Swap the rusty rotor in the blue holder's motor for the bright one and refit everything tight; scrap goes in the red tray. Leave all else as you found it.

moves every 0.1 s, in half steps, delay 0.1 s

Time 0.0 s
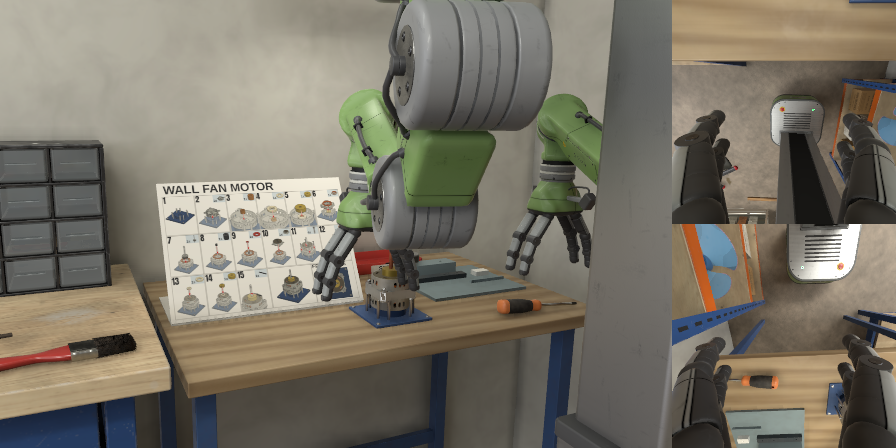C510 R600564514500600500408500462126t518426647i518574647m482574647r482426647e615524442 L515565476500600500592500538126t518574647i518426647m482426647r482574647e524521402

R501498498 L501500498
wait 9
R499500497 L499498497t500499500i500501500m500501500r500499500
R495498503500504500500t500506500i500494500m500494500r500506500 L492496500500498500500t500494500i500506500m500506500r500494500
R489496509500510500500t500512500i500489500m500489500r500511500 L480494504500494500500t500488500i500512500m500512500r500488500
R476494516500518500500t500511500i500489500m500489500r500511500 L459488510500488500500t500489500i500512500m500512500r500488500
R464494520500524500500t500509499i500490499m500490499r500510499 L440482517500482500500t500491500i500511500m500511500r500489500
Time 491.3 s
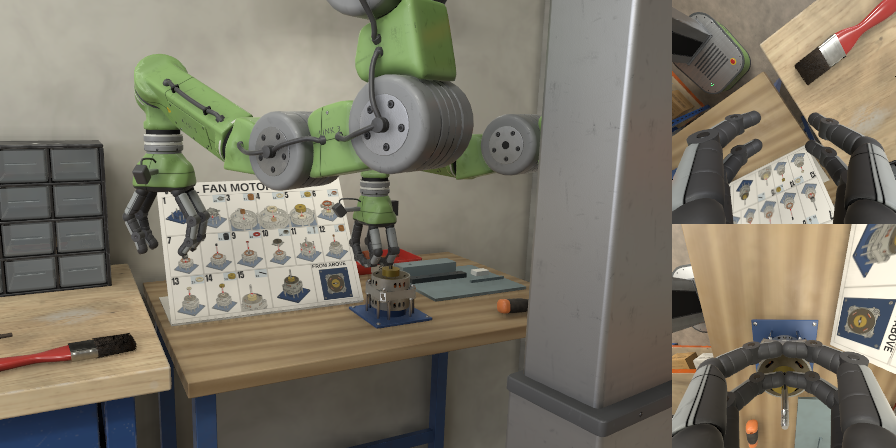C510 R522576547500600500456500590000t519492630i518506630m482507631r482493631e577510493 L434552488500600500402500518052t518534647i518466647m482466646r482534646e491510439

R513498502
R513500502
R510500503
R508498502
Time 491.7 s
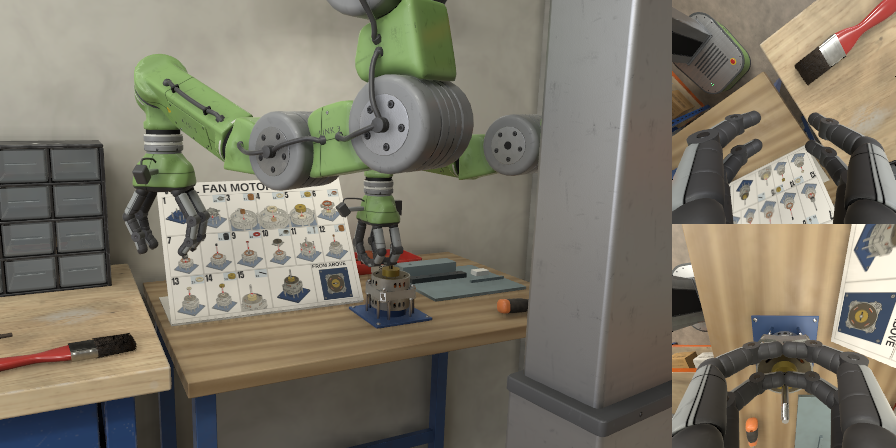C510 R524576548500600500456500590000t519492630i518506630m482507631r482493631e578511493 L434552488500600500402500518052t518534647i518466647m482466646r482534646e491510439

R504498500
hold
hold
Ri500499499m500498498r500502498
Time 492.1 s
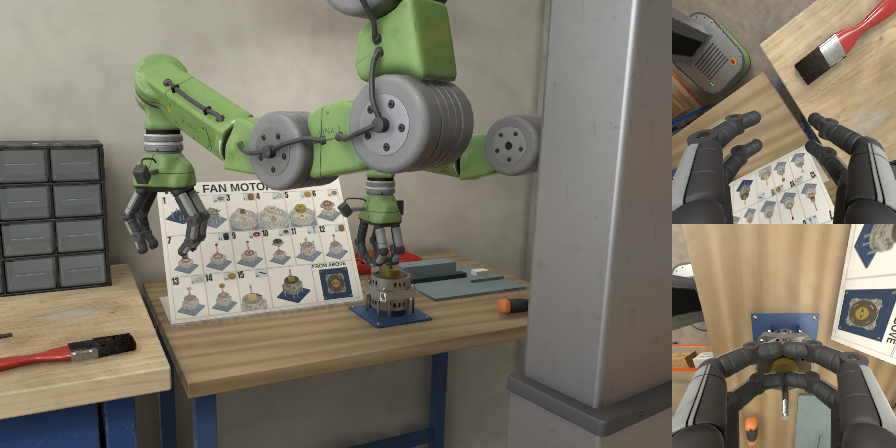C510 R525576548500600500456500590000t519492630i518506630m482507631r482493631e578511493 L434552488500600500402500518052t518534647i518466647m482466646r482534646e491510439

Rt500497500i500503500m500502499r500498499
Rt500494501i500508501m500506500r500493500
Rt500493501i500508501m500508501r500492501
Rt500495500m500506501
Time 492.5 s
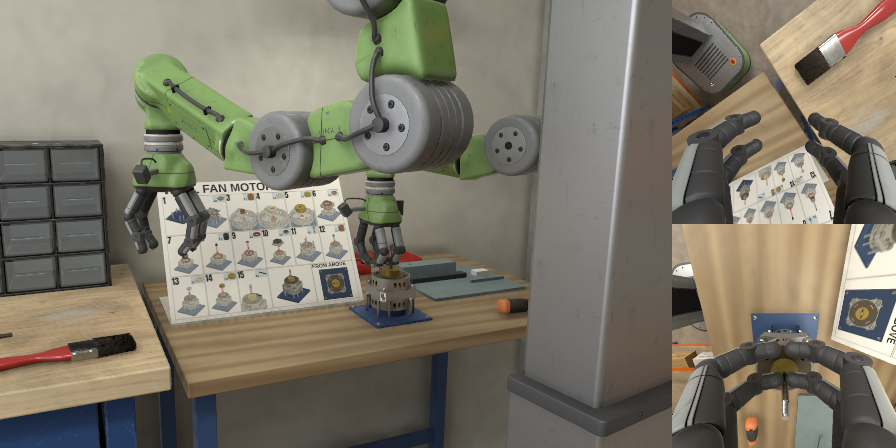C510 R525576548500600500456500590009t519487631i518512630m482512630r482488630e578511493 L434552488500600500402500518052t518534647i518466647m482466646r482534646e491510439

Ri500503500
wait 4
R501498498t500499500i500501500m500501500r500499500
R499498497
hold
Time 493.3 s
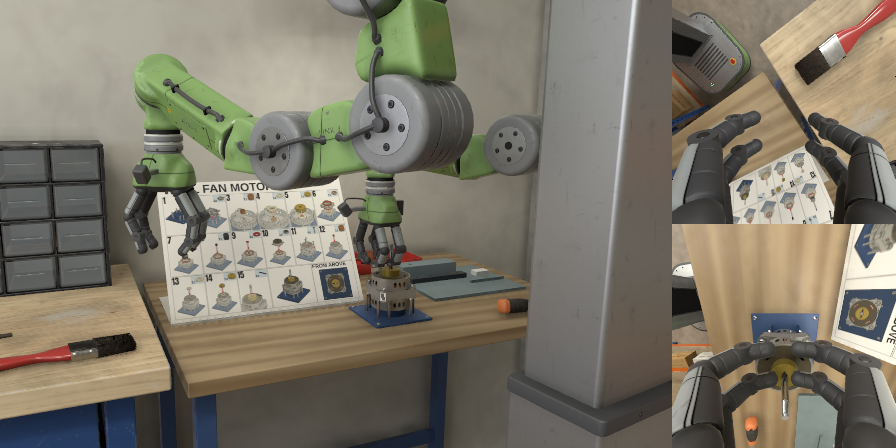C510 R525576548500600500456500590015t519484630i518515630m482515631r482485631e578510493 L434552488500600500402500518052t518534647i518466647m482466646r482534646e491510439

R501500498
hold
hold
Rt500503500i500497500m500497499r500503499
Rt500505500i500495500m500495499r500506499
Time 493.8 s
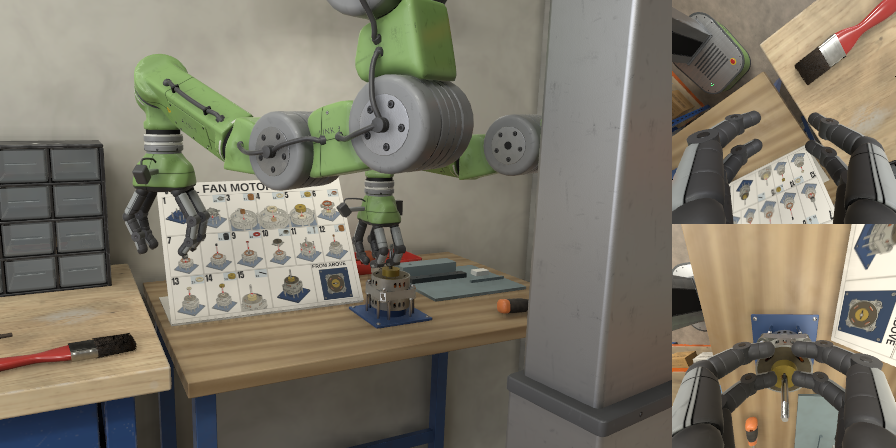C510 R524576548500600500456500590015t519484630i518515630m482515631r482485631e578510493 L434552488500600500402500518052t518534647i518466647m482466646r482534646e491510439

Rt500505500m500495500r500505500
Rt500504500i500495500m500495500r500505500
Rt500503500i500495500m500495500r500505500
Rt500503500i500495500m500495500r500505500
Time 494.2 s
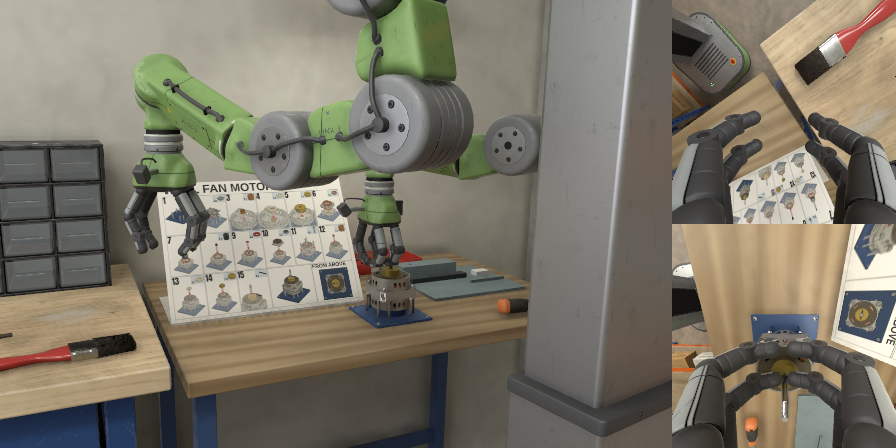C510 R524576548500600500456500590003t519490630i518509631m482509631r482491631e578511493 L434552488500600500402500518052t518534647i518466647m482466646r482534646e491510439

Rt500504500i500495500m500495500r500505500
Rt500504500
Rt500502500i500499499m500499499r500501499
Rt500500498i500497497m500496497r500504497
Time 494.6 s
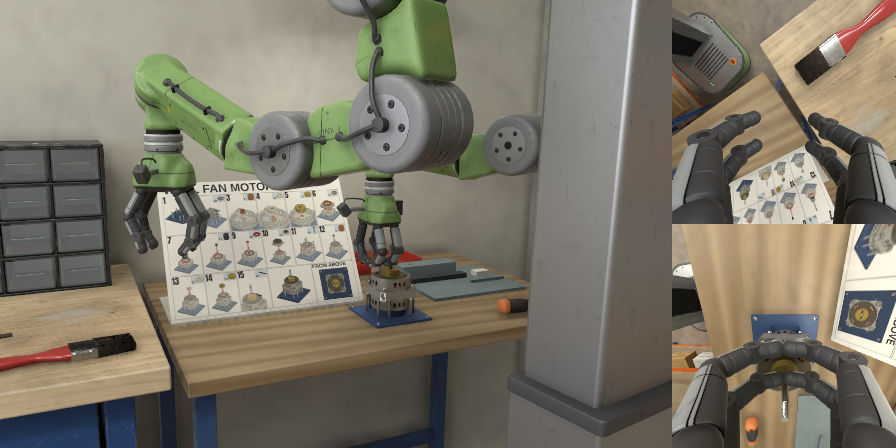C510 R524576548500600500456500590000t519493631i518506631m482507632r482493632e578510493 L434552488500600500402500518052t518534647i518466647m482466646r482534646e491510439

Rt500500498
hold
Ri500497499
Rt500501500
R504498500
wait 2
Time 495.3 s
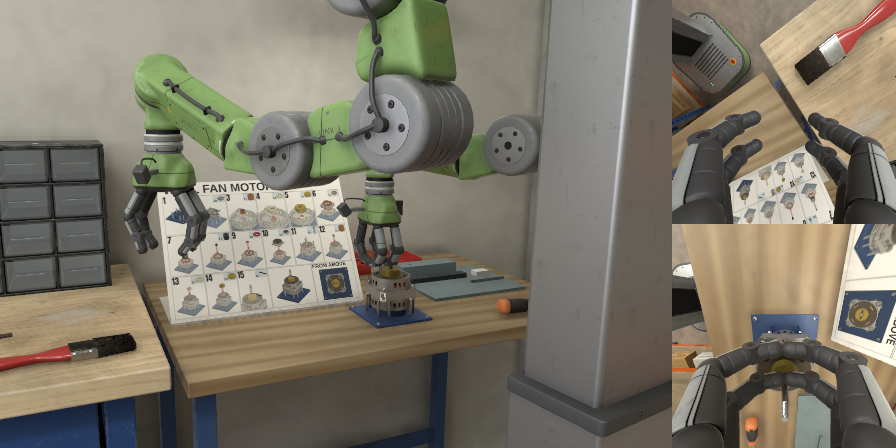C510 R525576548500600500456500590000t519492630i518505630m482507631r482493631e578510493 L434552488500600500402500518052t518534647i518466647m482466646r482534646e491510439

hold
Ri500499499m500497498r500503498
Rt500498500i500503500m500502499r500498499
Rt500494500i500508500m500506499r500493499
Rt500493501i500509501m500508500r500492500
hold
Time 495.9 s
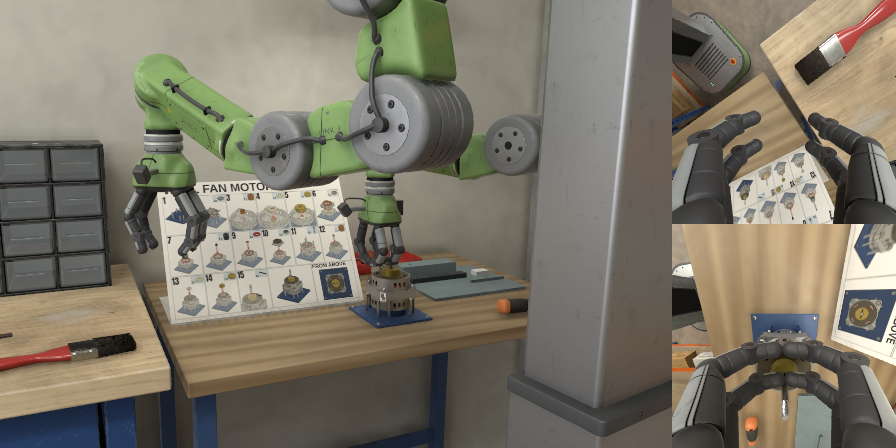C510 R525576548500600500456500590006t519488630i518510630m482510630r482490630e578510493 L434552488500600500402500518052t518534647i518466647m482466646r482534646e491510439

R503500499t500498500i500504500
hold
hold
hold
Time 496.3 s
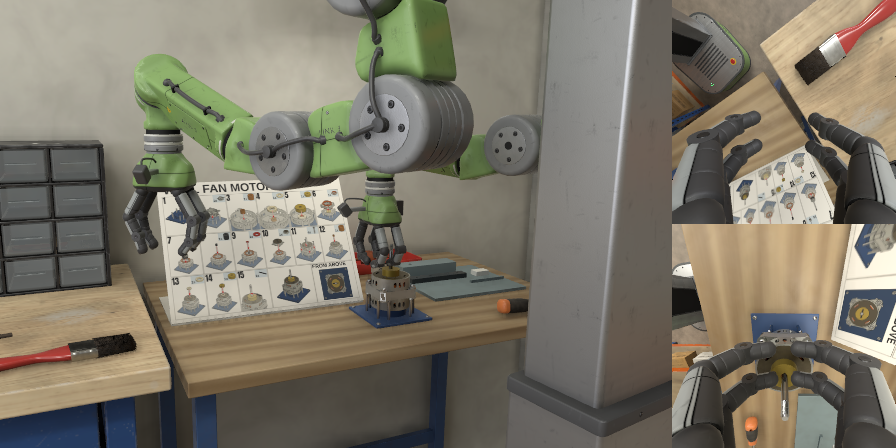C510 R525576549500600500456500590014t519485630i518515630m482515631r482485631e578511493 L434552488500600500402500518052t518534647i518466647m482466646r482534646e491510439

hold
R503486499t500495500i500505500m500505500r500495500e499484502
R503472499t500489501i500510500m500511500r500489500e500478500
R503452499t500485500i500515500m500515500r500484500e500480500 L503498499500500500500
R501436498t500485504i500517506m500517506r500482506
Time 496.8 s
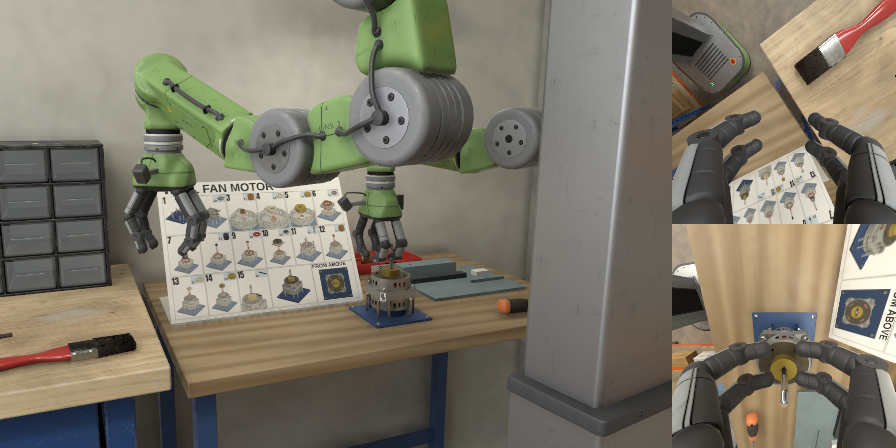C510 R525571549500600500456500590033t519475631i518524630m482524631r482476631e578507492 L434552488500600500402500518052t518534647i518466647m482466646r482534646e491509439

R492418507t500488507i500514508m500514508r500486508e486474513
R484412519e477470524
R478414525
R478426525
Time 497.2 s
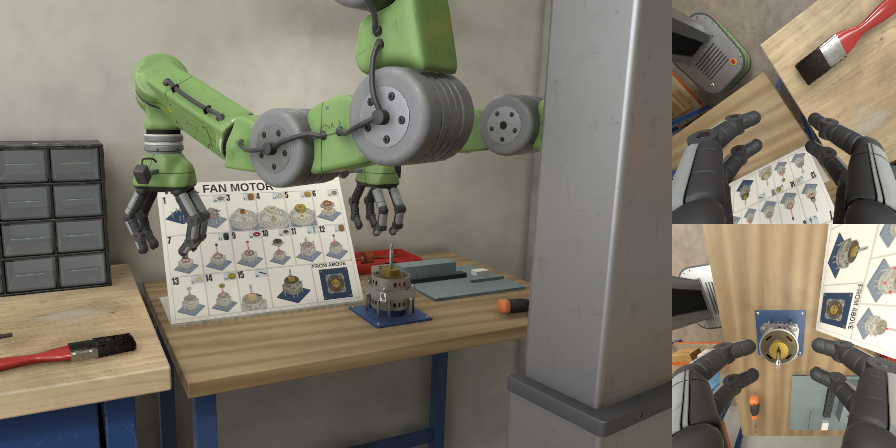C510 R522553552500600500456500590059t519463638i518538638m482538639r482462639e575500496 L434552488500600500402500518052t518534647i518466647m482466646r482534646e491509439

R484446519
R490466511
R497484501t500499501
R501494498
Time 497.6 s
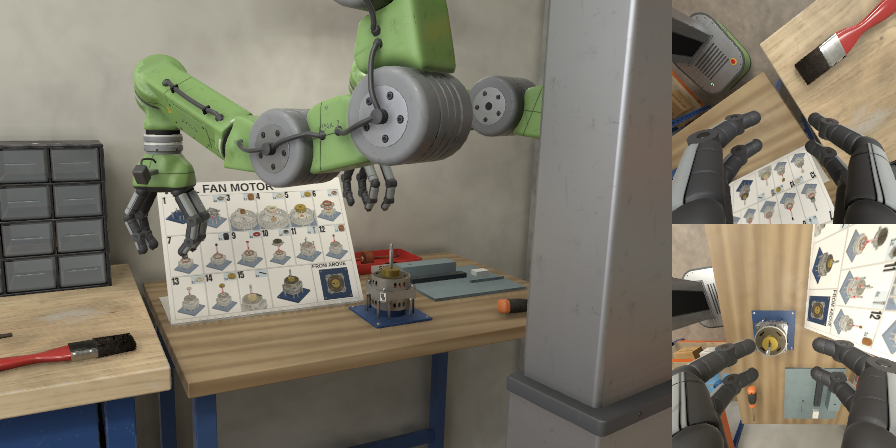C510 R519545555500600500456500590059t519463638i518538638m482538639r482462639e572495500 L434552488500600500402500518052t518534647i518466647m482466646r482534646e491509439

hold
hold
hold
hold
hold
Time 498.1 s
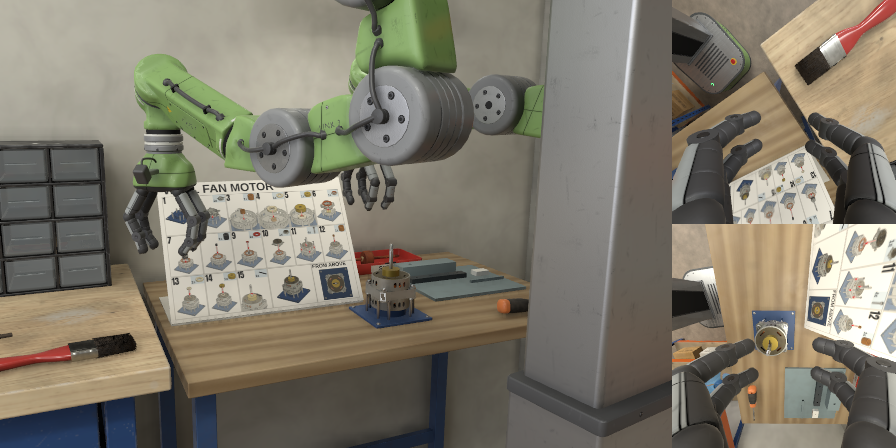C510 R519545555500600500456500590060t519462639i518538638m482538639r482462639e571495500 L434552488500600500402500518052t518534647i518466647m482466646r482534646e491509439

R504498497
hold
hold
hold
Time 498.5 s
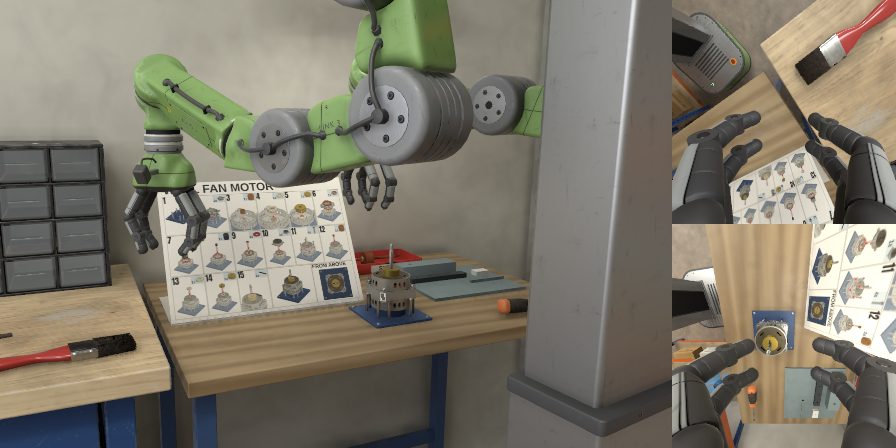C510 R519545555500600500456500590060t519462639i518538638m482538639r482462639e572495500 L434552488500600500402500518052t518534647i518466647m482466646r482534646e491509439

hold
hold
hold
hold
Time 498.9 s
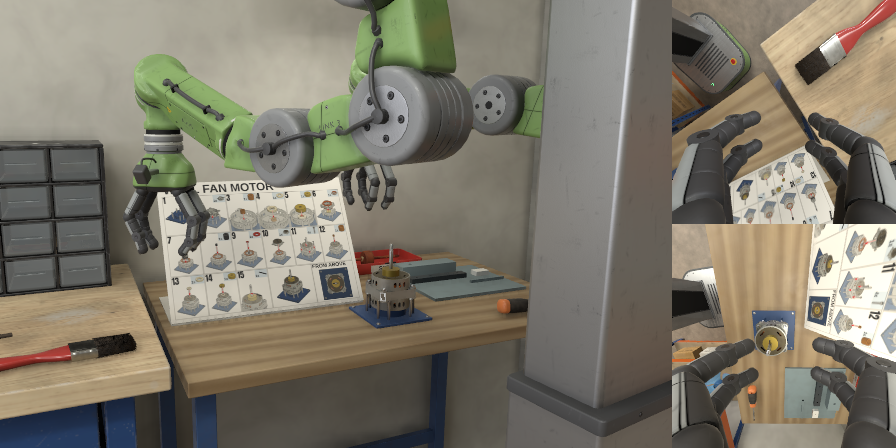C510 R519545555500600500456500590060t519462639i518538638m482538639r482462639e572495500 L434552488500600500402500518052t518534647i518466647m482466646r482534646e491509439

hold
hold
hold
hold
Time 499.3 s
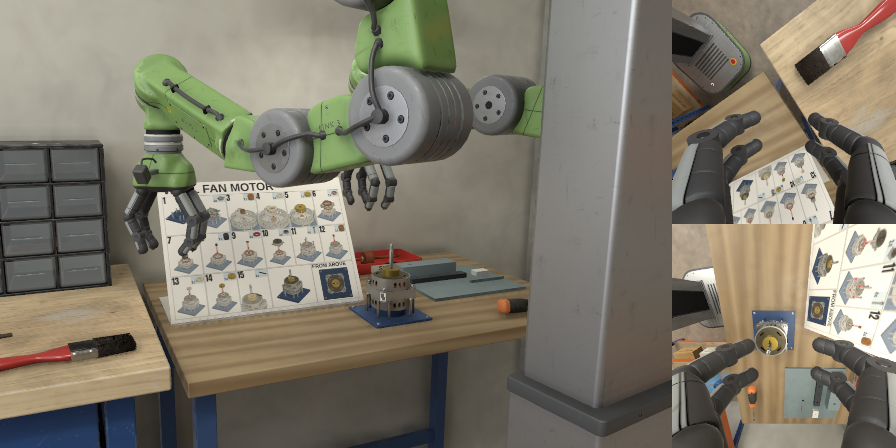C510 R519545555500600500456500590060t519462639i518538638m482538639r482462639e572495500 L434552488500600500402500518052t518534647i518466647m482466646r482534646e491509439

done
